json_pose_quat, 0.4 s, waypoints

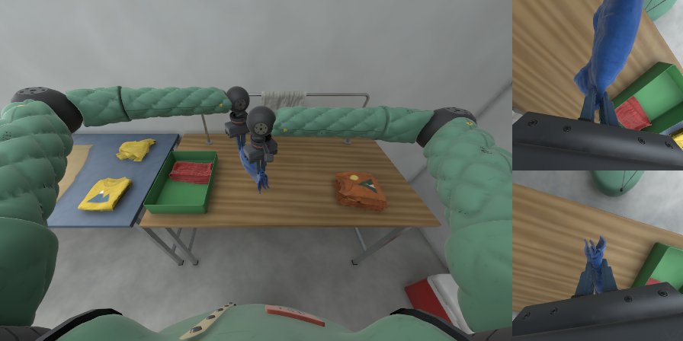R 605 -17 251, 0 0 -100, -48 88 0, 13. L 753 67 251, 0 0 -100, -52 86 0, 10. Base. Head 0 46. Camera 147 0 730, 69 0 -73, 0 -100 0
{"right": {"position": [0.605, -0.017, 0.251], "rotation": [0.000, 0.246, -0.969, 0.003], "gripper": 0.013}, "left": {"position": [0.753, 0.067, 0.251], "rotation": [0.001, -0.267, 0.964, 0.000], "gripper": 0.010}, "base": [0.000, 0.000, 0.000], "head": [0.000, 0.803]}

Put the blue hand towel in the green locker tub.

{"right": {"position": [0.640, 0.085, 0.255], "rotation": [0.002, 0.401, -0.916, 0.003], "gripper": 0.009}, "left": {"position": [0.741, 0.219, 0.255], "rotation": [0.000, -0.454, 0.891, -0.001], "gripper": 0.007}}
